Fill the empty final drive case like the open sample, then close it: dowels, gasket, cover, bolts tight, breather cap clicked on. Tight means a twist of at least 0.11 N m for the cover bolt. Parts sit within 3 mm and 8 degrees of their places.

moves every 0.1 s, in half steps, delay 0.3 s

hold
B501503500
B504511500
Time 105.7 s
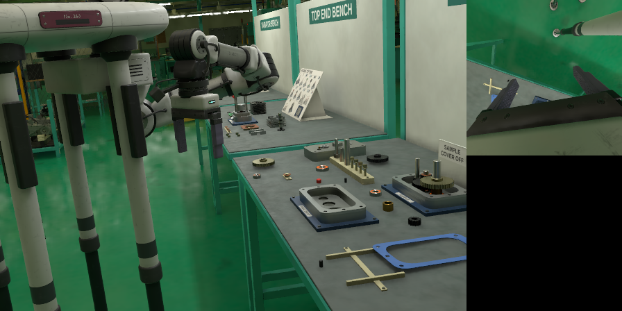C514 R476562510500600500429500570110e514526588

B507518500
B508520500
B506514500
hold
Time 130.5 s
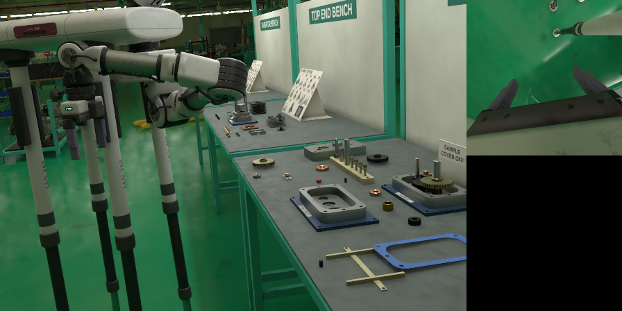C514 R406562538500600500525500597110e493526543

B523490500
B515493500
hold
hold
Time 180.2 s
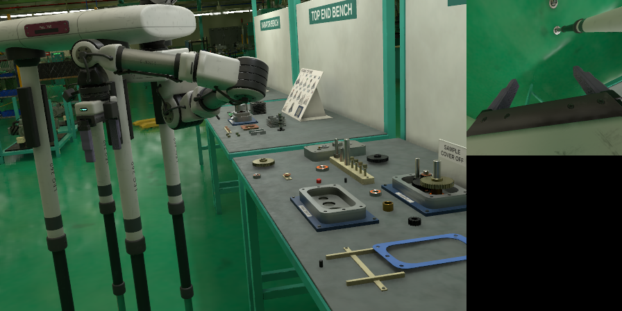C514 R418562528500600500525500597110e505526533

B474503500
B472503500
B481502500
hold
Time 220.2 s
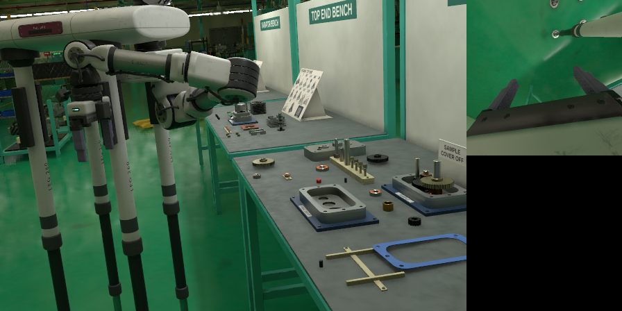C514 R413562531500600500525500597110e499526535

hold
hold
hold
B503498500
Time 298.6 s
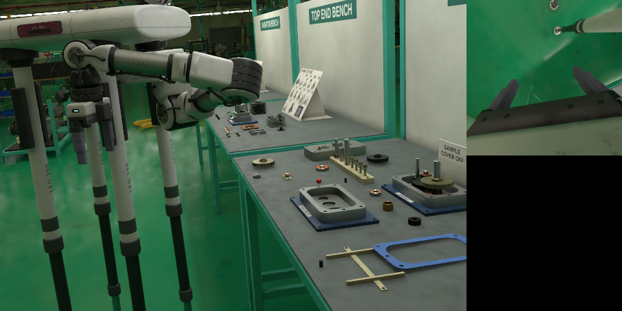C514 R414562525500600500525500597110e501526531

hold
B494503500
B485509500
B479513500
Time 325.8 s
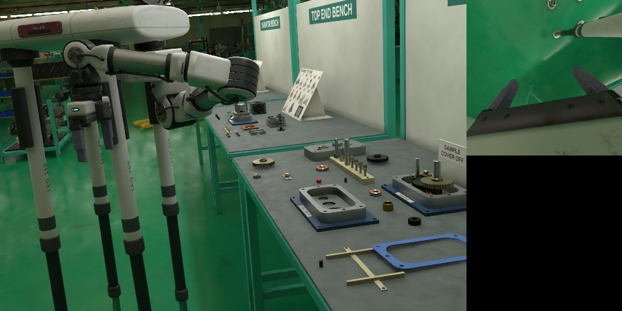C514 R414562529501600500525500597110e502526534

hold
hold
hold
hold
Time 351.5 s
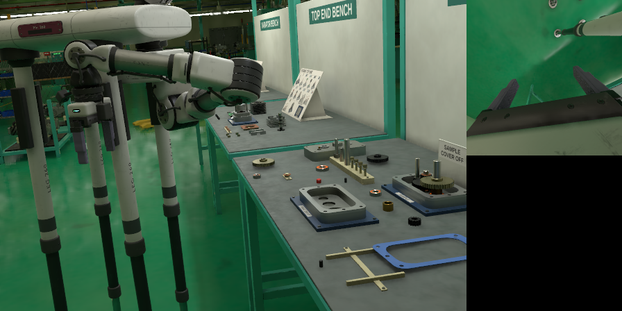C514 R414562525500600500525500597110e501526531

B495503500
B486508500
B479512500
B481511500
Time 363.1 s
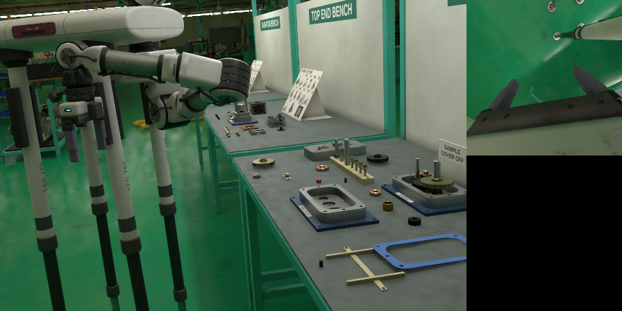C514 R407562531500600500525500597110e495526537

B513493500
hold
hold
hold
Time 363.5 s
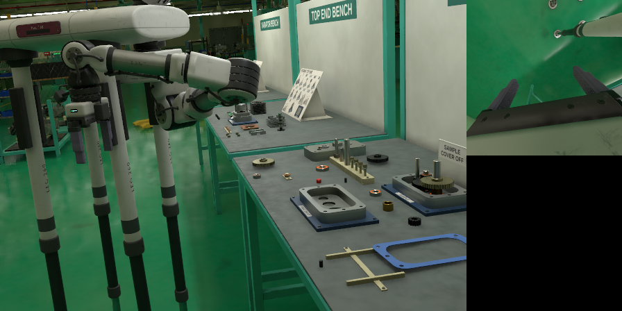C514 R415562525500600500525500597110e502526530

hold
hold
hold
hold
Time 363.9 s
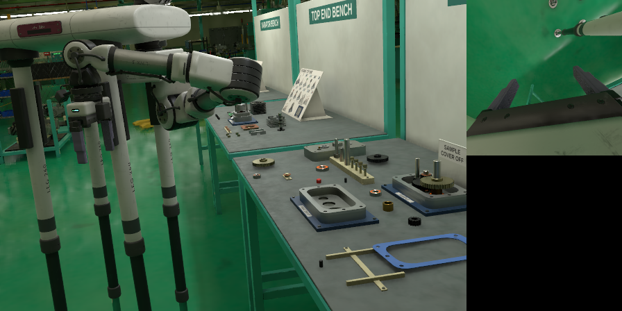C514 R414562525500600500525500597110e501526531

hold
B499502500
B495509500
B492516500
B491518500
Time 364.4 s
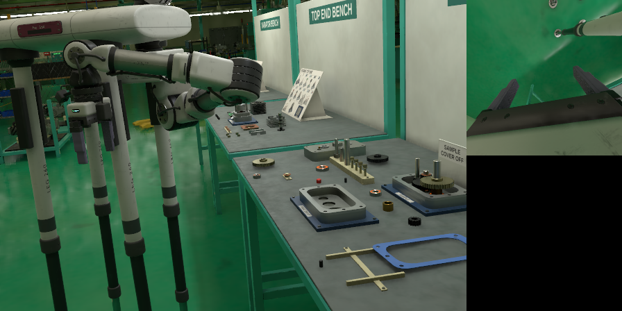C514 R414562525500600500525500597110e501526531

B493514500
hold
hold
hold
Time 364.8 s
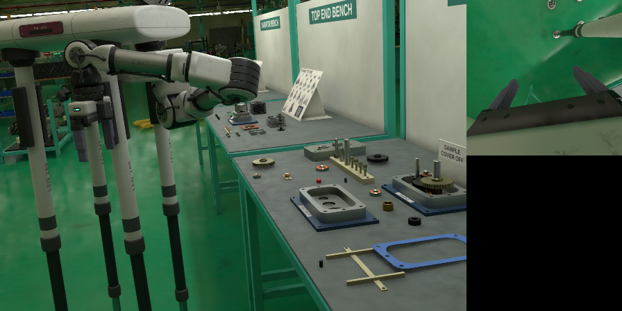C514 R413562532500600500525500597110e500526537

hold
hold
hold
hold
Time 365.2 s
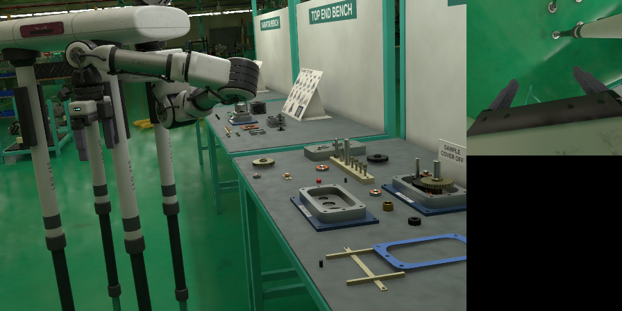C514 R412562533500600500525500597110e500526538

B503499500
B512494500
B521489500
B523488500
B515493500
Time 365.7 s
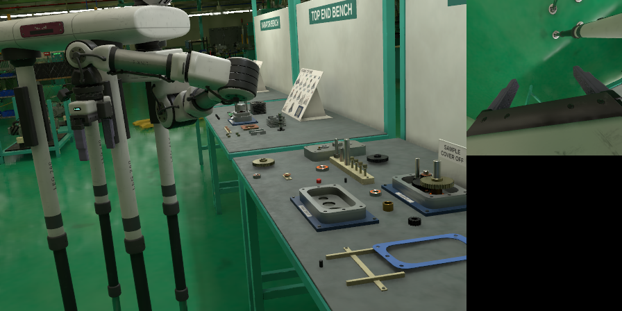C514 R413562532500600500525500597110e501526537

hold
hold
hold
hold
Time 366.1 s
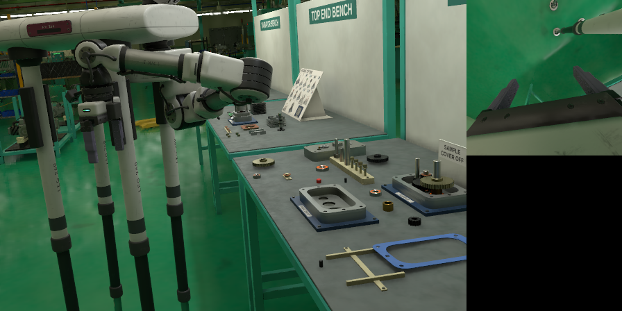C514 R420562526500600500525500597110e507526532

hold
hold
hold
hold
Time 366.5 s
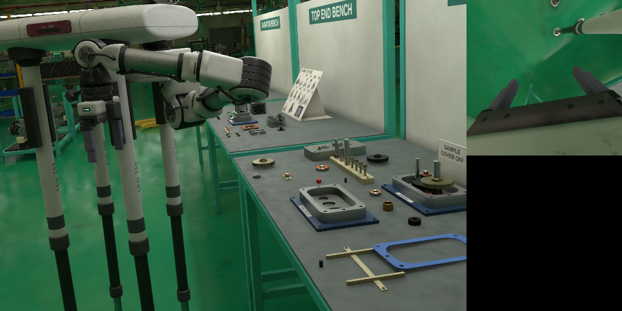C514 R419562527500600500525500597110e507526532

B498501500
B491506500
B482512500
B478514500
B484510500
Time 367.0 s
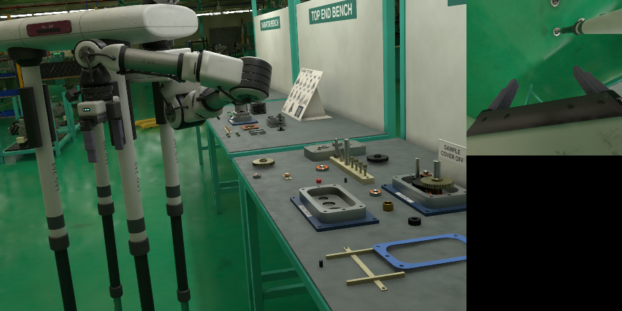C514 R419562527500600500525500597110e505526533

hold
hold
hold
hold
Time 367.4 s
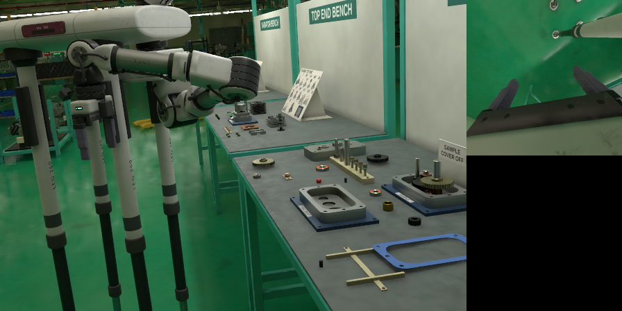C514 R412562534501600500525500597110e500526539

hold
hold
hold
B501497500
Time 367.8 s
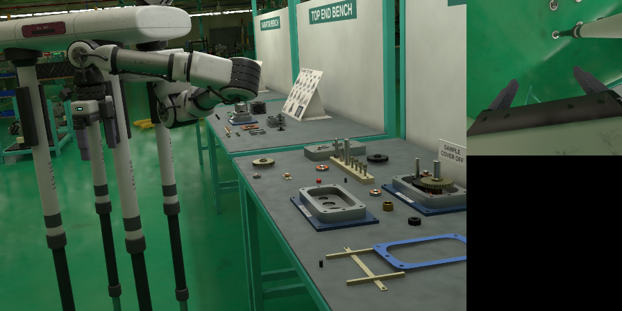C514 R413562534500600500525500597110e500526539

B502489500
B504482500
B504480500
B503485500
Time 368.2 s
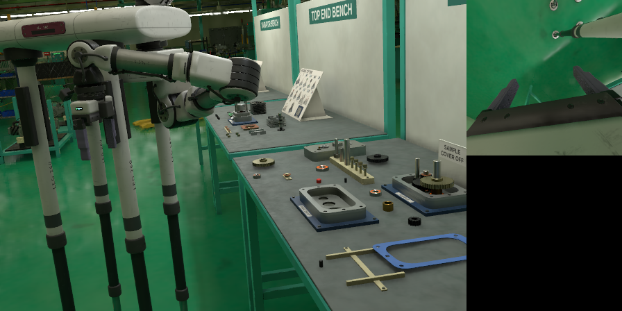C514 R413562533500600500525500597110e500526537

hold
hold
hold
hold
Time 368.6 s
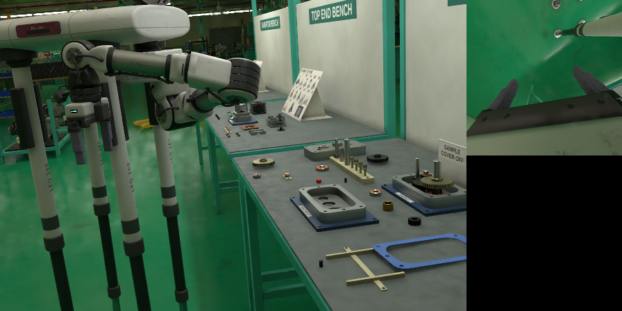C514 R413562525500600500525500597110e500526531

hold
hold
hold
B498501500
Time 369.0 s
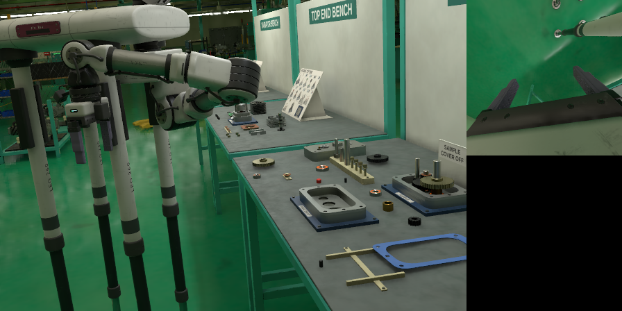C514 R413562525500600500525500597110e500526531

B490505500
B482509500
B480510500
hold
hold
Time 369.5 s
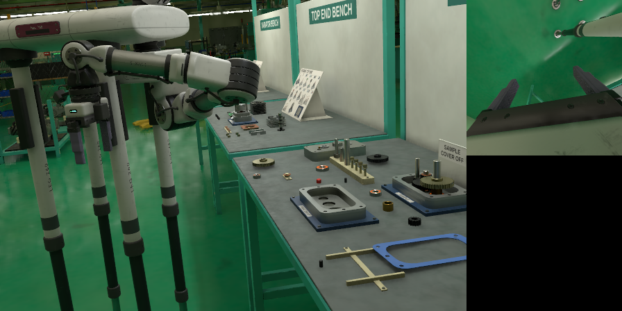C514 R412562526500600500525500597110e499526532

hold
hold
hold
hold
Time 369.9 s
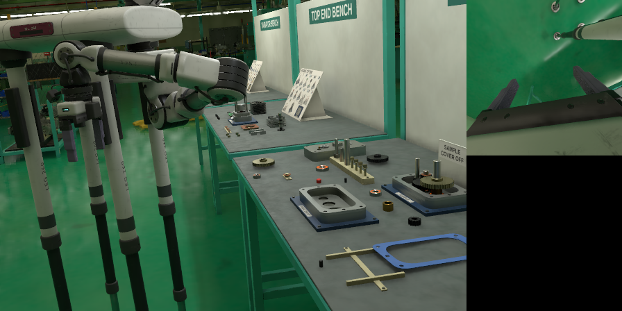C514 R407562530500600500525500597110e494526536

hold
hold
hold
B499502500
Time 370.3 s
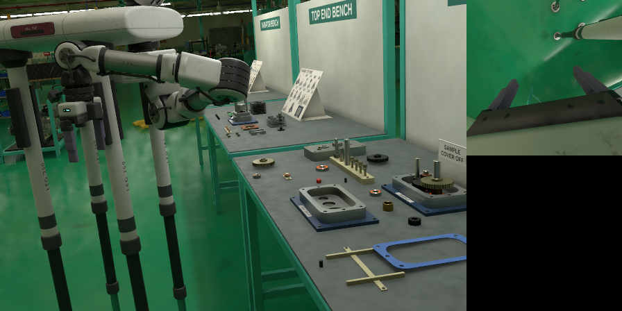C514 R407562530500600500525500597110e495526536

B497509500
B494516500
B492519500
B494515500
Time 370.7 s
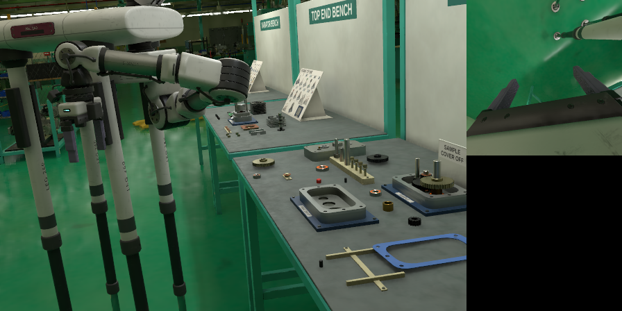C514 R407562530500600500525500597110e494526536

hold
hold
hold
hold
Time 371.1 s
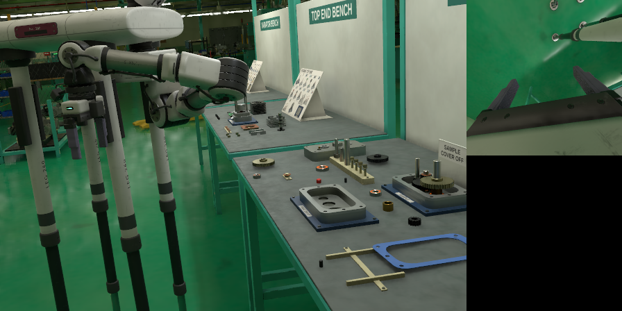C514 R406562538500600500525500597110e494526544

hold
hold
hold
B502499500
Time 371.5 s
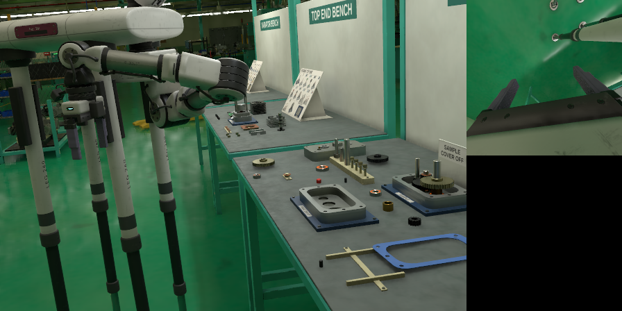C514 R406562538500600500525500597110e494526543

B510494500
B519489500
B521487500
B513492500
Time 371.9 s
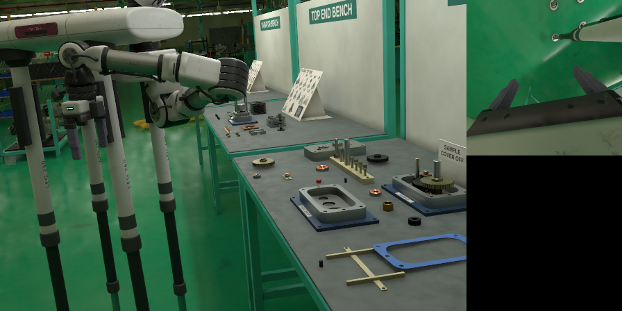C514 R407562538500600500525500597110e495526542

hold
hold
hold
hold
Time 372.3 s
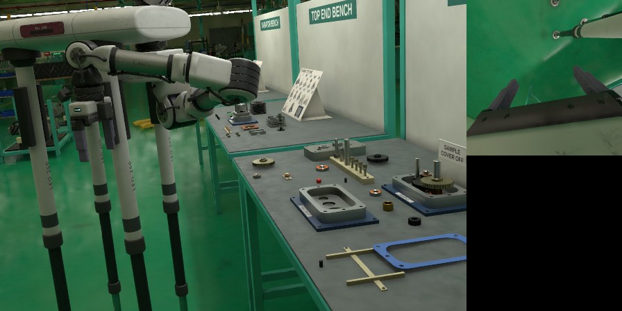C514 R413562531500600500525500597110e500526537

hold
hold
hold
hold
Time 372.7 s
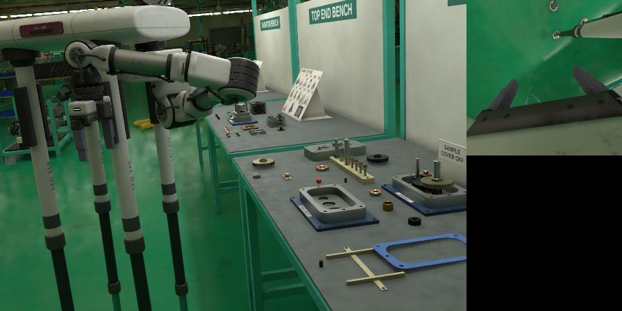C514 R412562532500600500525500597110e500526537

B502499500
B510496500
B520492500
B522491500
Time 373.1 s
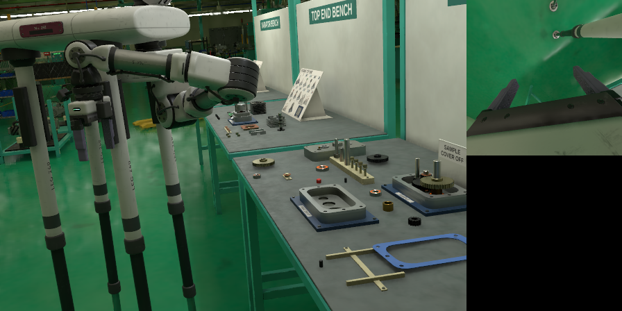C514 R412562532500600500525500597110e500526537

B513494500
hold
hold
hold
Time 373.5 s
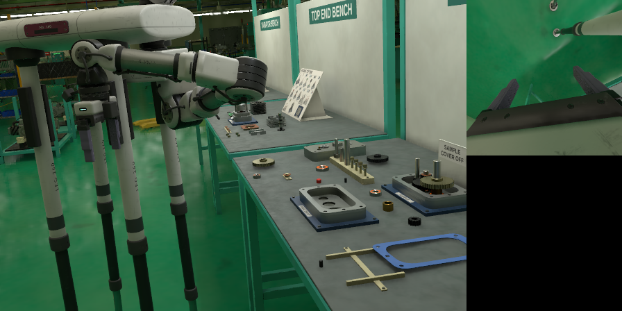C514 R419562527500600500525500597110e506526532

hold
hold
hold
hold
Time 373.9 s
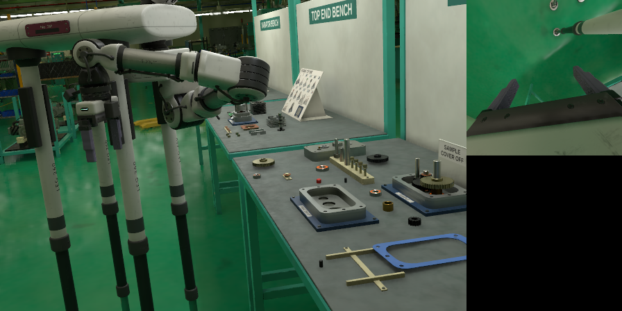C514 R418562527500600500525500597110e506526533

hold
B497501500
B488504500
B480507500
